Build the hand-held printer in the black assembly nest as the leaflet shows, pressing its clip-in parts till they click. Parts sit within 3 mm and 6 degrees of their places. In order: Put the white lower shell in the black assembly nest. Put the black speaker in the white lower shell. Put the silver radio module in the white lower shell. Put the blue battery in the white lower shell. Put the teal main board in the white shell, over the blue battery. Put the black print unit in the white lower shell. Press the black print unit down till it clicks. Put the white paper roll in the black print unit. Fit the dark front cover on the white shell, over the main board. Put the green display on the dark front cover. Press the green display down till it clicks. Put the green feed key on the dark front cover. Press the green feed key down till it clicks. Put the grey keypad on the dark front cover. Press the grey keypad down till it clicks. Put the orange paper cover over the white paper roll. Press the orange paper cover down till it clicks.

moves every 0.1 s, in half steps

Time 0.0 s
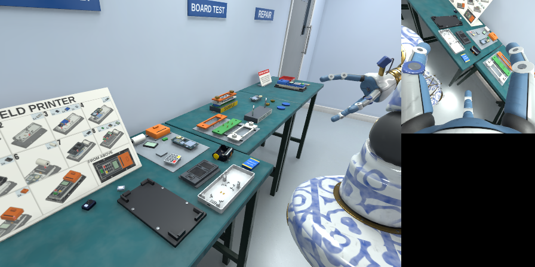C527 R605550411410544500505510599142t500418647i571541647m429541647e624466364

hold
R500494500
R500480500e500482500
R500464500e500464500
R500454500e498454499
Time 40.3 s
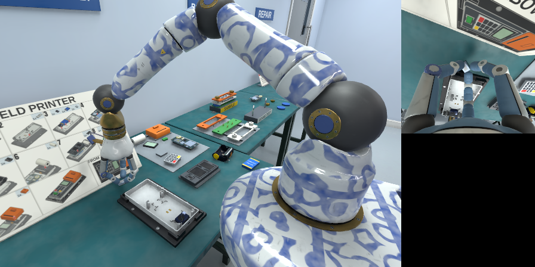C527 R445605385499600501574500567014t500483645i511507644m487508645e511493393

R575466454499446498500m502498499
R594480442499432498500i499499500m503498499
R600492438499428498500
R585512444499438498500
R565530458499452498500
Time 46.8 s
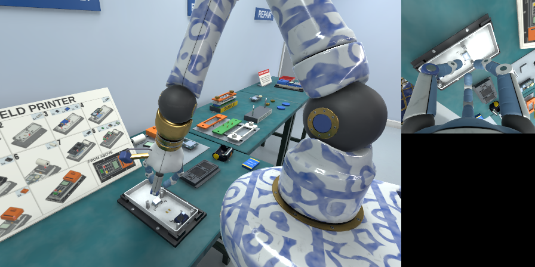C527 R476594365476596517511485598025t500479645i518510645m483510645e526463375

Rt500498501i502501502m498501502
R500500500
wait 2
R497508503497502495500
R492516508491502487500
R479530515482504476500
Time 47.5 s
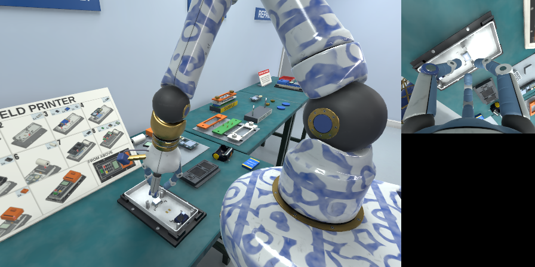C527 R475597366483598513511489599029t500477646i519511647m481511647e525465376

R474540520475504469500
R480540513478502473500
R490532506488502484500
R498528501496502493500
R500526500499500498500
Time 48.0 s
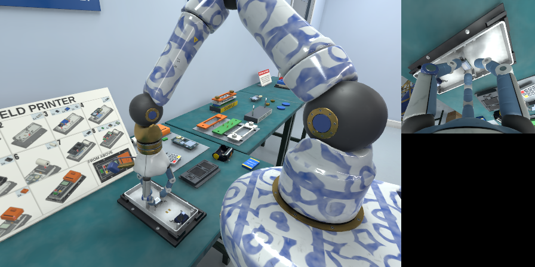C527 R472607368501600500513500599029t500477646i519511647m481511647e519480389

R500520500
R499510502
R500504500
hold
hold
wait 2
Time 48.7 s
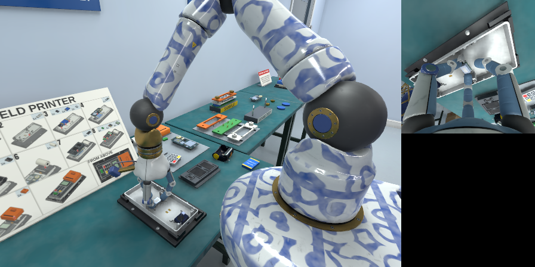C527 R472609368500600500513500599029t500477646i519511647m481511647e517481390

Rt500504500i495498500m505497500
hold
Rt500505500i495497500m505497500
Rt500501499i498499499m503498498
Rt500504498i496497497m507496496
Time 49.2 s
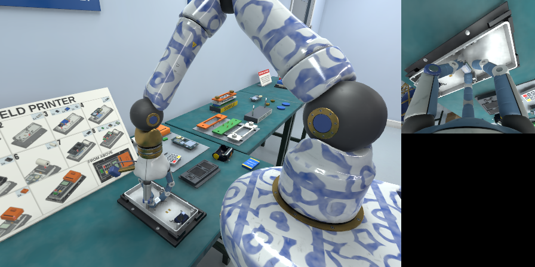C527 R472609368500600500513500599021t500480647i514509647m484510648e517481390

Rt500505498i495497497m508495496
Rt500506498
Rt500503499i499500500m504495498
Ri501501501
hold
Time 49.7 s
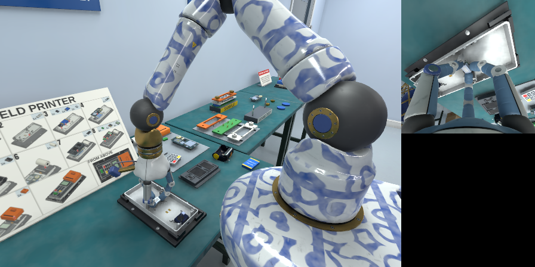C527 R472609368500600500513500599018t500481646i511507645m485510647e517481390

hold
R500492500
R500482500
R499476502493502494500
R499476504487504486500
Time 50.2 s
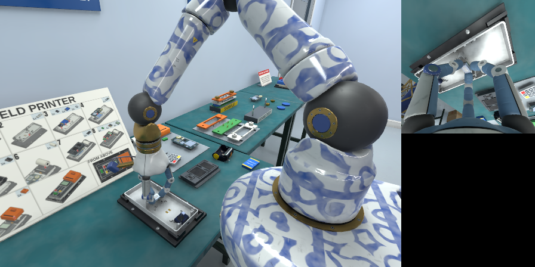C527 R472605369503600497514502599018t500480646i511507645m485510647e520481390

R497492503477508477500
R497508503470510471500
R497512503476508475500i500499499m504494497
R498508499485504486500t500504498i499499499
R501502498493502494500
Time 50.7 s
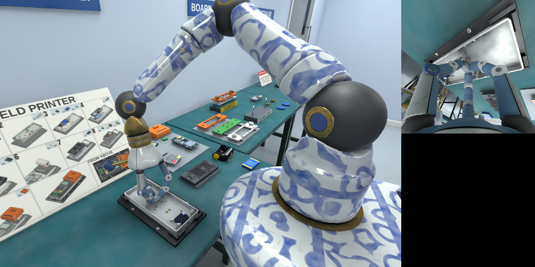C527 R472606368521595478521517596017t500480646i511506644m485510646e519493400

Rt500505498
hold
Rm504494498
hold
R500500500m504493498
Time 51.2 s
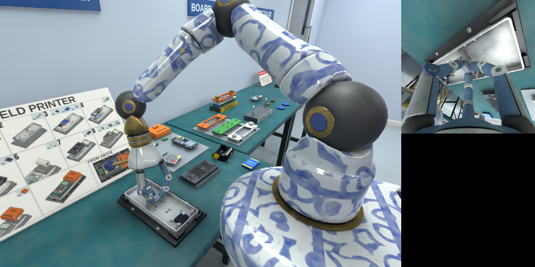C527 R472606368521595478522517596017t500480646i511506644m485510647e519494400

Rt500505498m504493497
Ri499499500
Rm505493497
R501500498503500503500t500506498
R502502499508500508500i499500499
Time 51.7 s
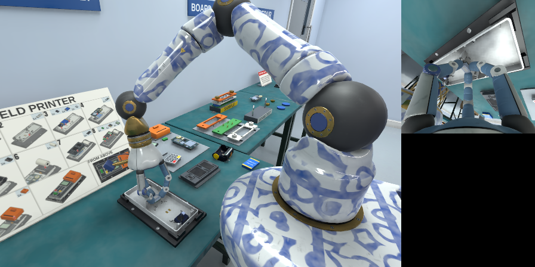C527 R472606368520596480521516596016t500480646i510505644m485509647e519493400

R505504497517500515500
R505504497523500521500
R503502495518500517500
R501500496510500511500
R500504500
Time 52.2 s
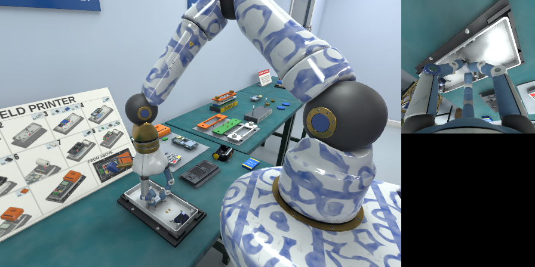C527 R472607368507600493520505598016t500481646i509505643m485509647e519484393

R500508500
R500508500502500501500
hold
R500502500
hold
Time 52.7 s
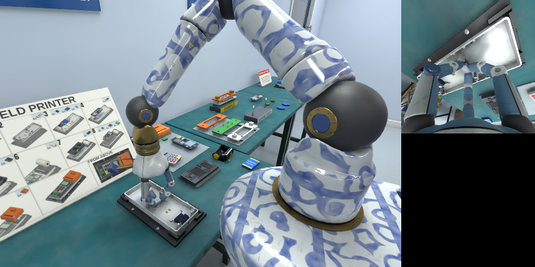C527 R472608368506600494520505598016t500481646i509505643m484510647e518484393

R500502500
hold
hold
R500500500
Rt500504498m504494497
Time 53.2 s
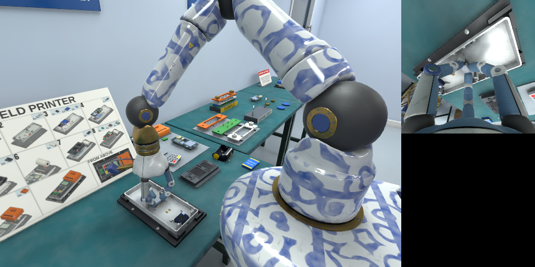C527 R473608368506600494520505598016t500481646i509505643m484510647e518484393

Rt500501499m501498499
R500500500t500499500m499500500
Rt500499500i501501500m499500500
Rt500498500i502501500m499501500
Rt500498500i503501500
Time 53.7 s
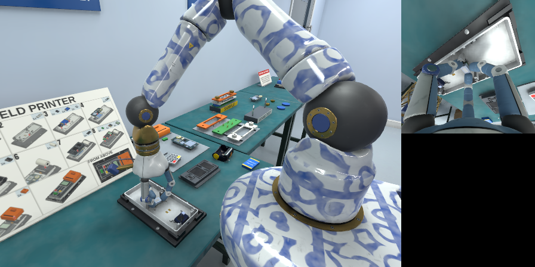C527 R473608368506600494520505598020t500479646i510506643m482511647e518484393

Ri502501500m499500499
Ri503502501m498501499
Ri505503502
Ri506503503m499500500
Ri505503502
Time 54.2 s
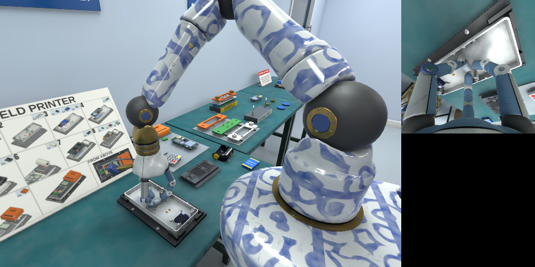C527 R472608368506600494520505598026t500478646i516509645m481512647e518484393

hold
Ri502501501
R501500502
R503500505
R505500505
hold
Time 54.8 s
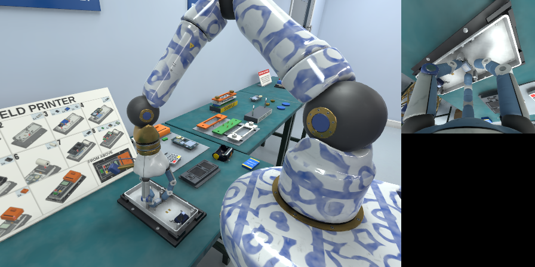C527 R473609369506600494520505598028t500478646i519511647m481511647e519484393

R501498502
hold
hold
hold
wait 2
R500490500
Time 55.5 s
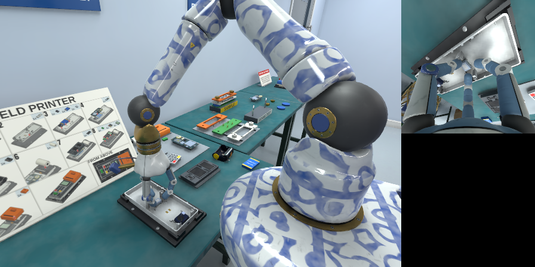C527 R473608369506600494520505598028t500478646i519511647m481511647e519484393

R502480501t500497501i503502500m497501500
R513472506500498500500t500491501i508505500m492504500
R527470516501494498500t500487500i512507500m489506500
R551478534505490497500
R576490549507486498500
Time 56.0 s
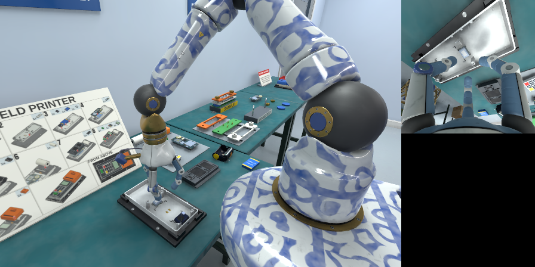C527 R479602373507600496516503599051t500466647i529517647m471516647e527479393

R594496560507482496500
R602496567507480496500m499501500
R605496570508480494500
R607496570508480494500
R605496570508480494500
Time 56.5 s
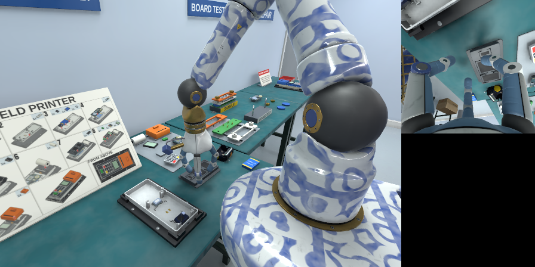C527 R506601391510599504498497600055t500464646i531518647m469518647e545471393

R606496568508480494500
R606496568508480492500
R607496570508480492500
R605494570508480492500
R604494567508480492500
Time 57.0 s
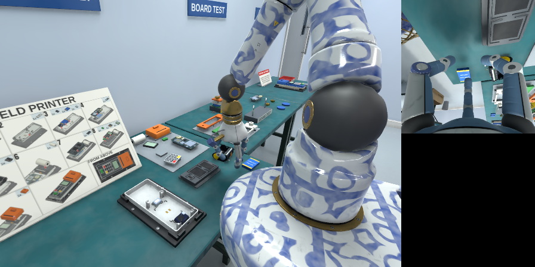C527 R534600409513598512479491597055t500464646i531518647m469518647e562466389

R592496560506482491500
R575496551506486493500
R550496536505490495500
R526498517
R509498506
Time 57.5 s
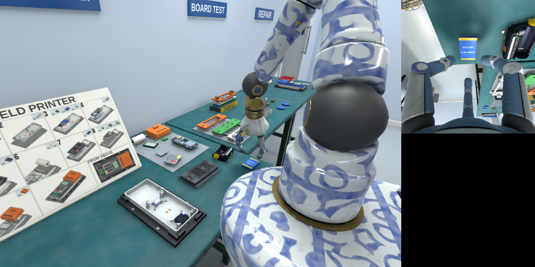C527 R551599421516597518468488594055t500464646i531518647m469518647e570465386

hold
hold
hold
hold
R498508499
R498516499
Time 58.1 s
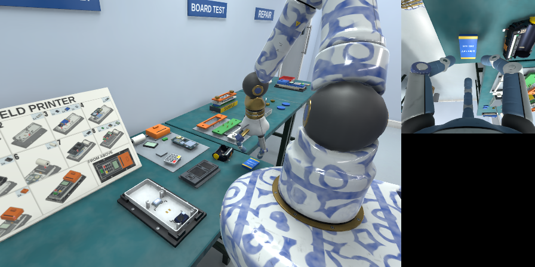C527 R551600421516597518468488594055t500464646i531518647m469518647e570465387

R499528502e503522526
R500536500e504530532
R499534502e502528530
R501526502e502522523
R503522503e503520519
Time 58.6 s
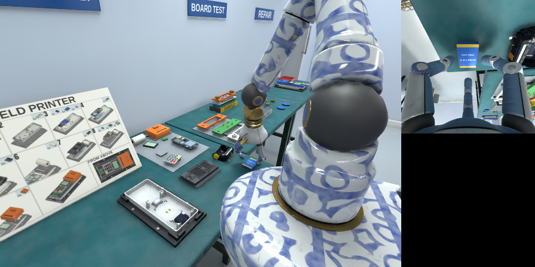C527 R551608421516597518468488594055t500464646i531518647m469518647e570472394

R505520505e504520518
R503516505
R502508501
R500502500
R500500500
